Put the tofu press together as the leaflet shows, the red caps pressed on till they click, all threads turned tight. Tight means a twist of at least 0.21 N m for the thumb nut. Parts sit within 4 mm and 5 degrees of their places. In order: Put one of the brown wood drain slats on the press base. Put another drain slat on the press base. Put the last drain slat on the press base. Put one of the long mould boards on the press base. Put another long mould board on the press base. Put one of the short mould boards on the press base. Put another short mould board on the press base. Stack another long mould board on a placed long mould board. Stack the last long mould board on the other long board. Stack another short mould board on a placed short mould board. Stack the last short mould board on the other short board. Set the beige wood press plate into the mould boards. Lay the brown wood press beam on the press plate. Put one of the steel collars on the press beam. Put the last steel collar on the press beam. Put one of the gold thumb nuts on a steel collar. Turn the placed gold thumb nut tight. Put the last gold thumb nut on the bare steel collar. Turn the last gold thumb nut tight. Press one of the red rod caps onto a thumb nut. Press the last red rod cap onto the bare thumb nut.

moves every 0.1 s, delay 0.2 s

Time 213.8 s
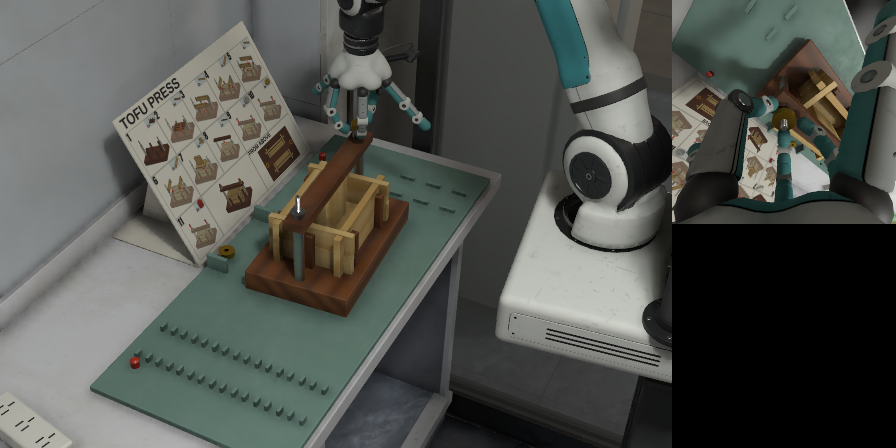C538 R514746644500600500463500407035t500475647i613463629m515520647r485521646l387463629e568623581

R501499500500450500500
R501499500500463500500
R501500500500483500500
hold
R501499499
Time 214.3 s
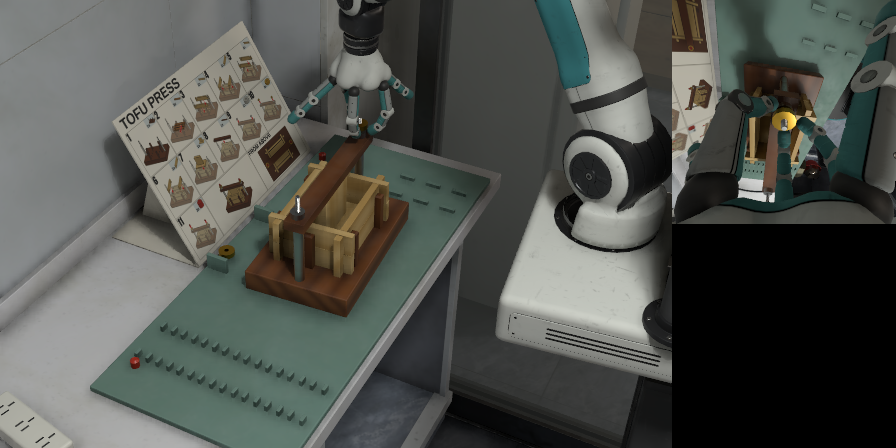C538 R514746644500600500543500410035t500475647i613463629m515520647r485521646l387463629e568623581

Rt500501499
Rt500505499m497497500r502497500
R501499500500501500500t500506500m497496500
R501499500500502500500m497496500r503496500
Rt500499500m497495500r503496500
R501499499500503500500m500499499r503496500
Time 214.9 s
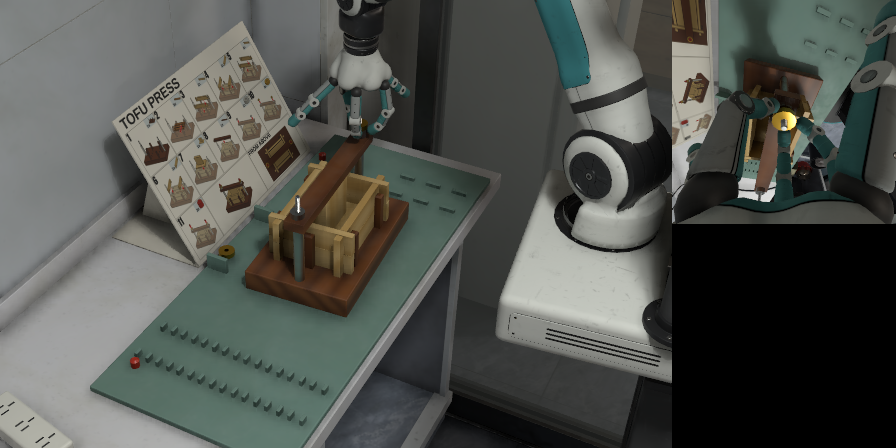C538 R514745644500600500543500410029t500479647i613463629m513518647r486519646l387463629e568623581

R501500499500506500500t500504498m498498498r501499499
R501500500500519500500t500510497i498501501m496496497r502497498l503501503
R501499500500537500500t500514495i495502504m494493496r504495496l506502505
R501499500500547500500t500513494i494502505m493492495r504492495l506502505
R501499499500550500500i494502505l506502505
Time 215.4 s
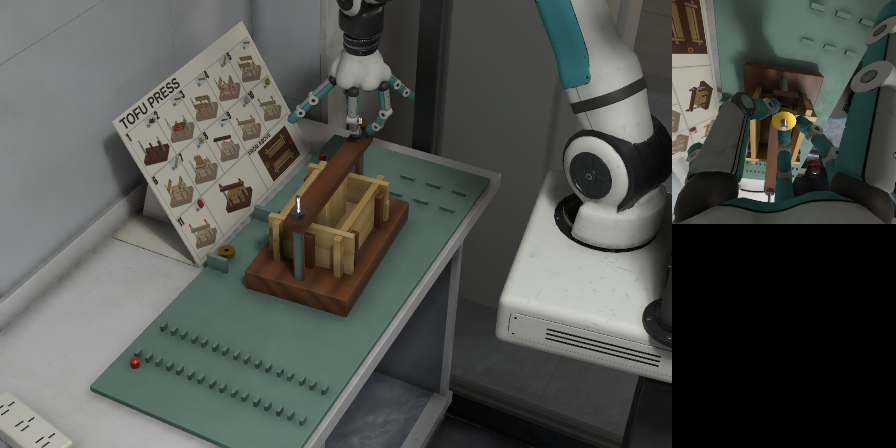C538 R514746644500600500522500402026t500479647i611464631m513517647r488517647l388464630e568623581

R500499499500550500500i494502505l506502505
R500499499500550500500i494502505l506502505
R500499499500550500500i494502504m493492495l506502504
R500499499501550500500i494502504l506502504
R500499499501551500500i494502504
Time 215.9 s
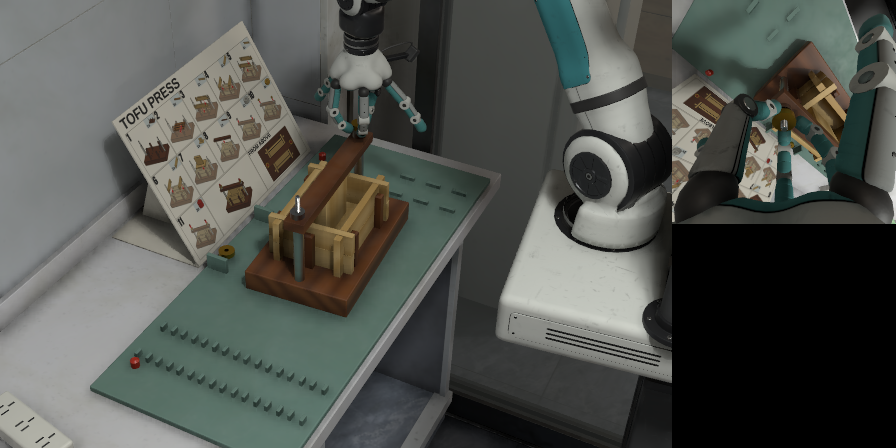C538 R514746644500600500433500426025t500480647i603467638m513516646r488517646l398467638e568624581

R500499499500551501500i493502504l505502503
R500499500500550501500
R501499500500550500500
R500499500500550500500i496501502m493493496r505493496l503501502
R500499500500550501500
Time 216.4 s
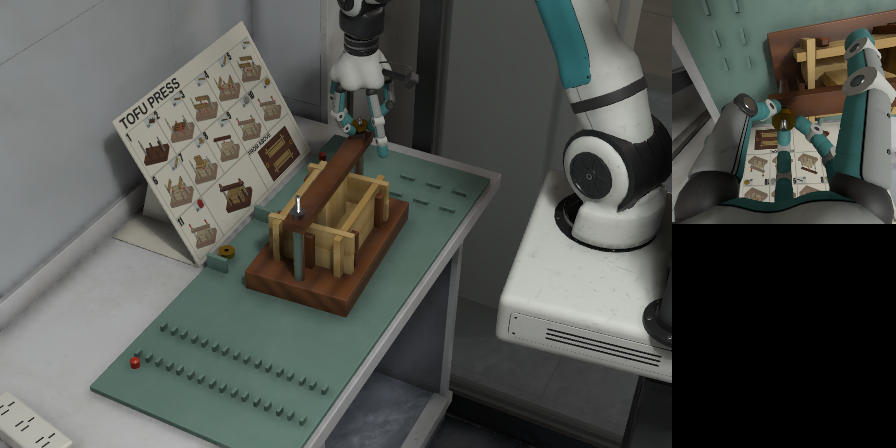C538 R514746644500600500401500513025t500480647i593469643m513516646r488517646l405469643e568623581

R501499500500551501500
R501499500500551500500i498501501l501500500
R501499500500550500500
R501499500500550500500
R501499500500550500500m492493495r504492496l502500501
